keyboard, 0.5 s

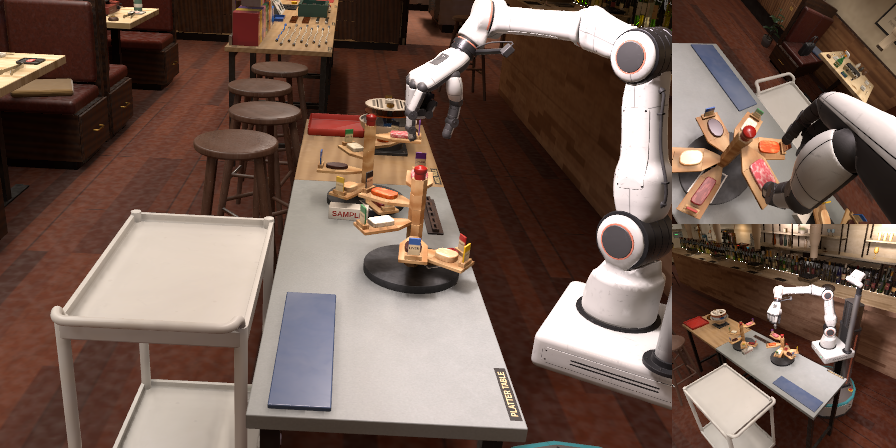R 243 461 1675, -1 100 -1, -92 -1 -39, 45, tips 21 21 176, 21 113 178, 9 62 106, -14 57 94, -30 56 84. Base. Camera 789, 2 39 92, 100 -5 0

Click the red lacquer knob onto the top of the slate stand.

> d16 r9 w56
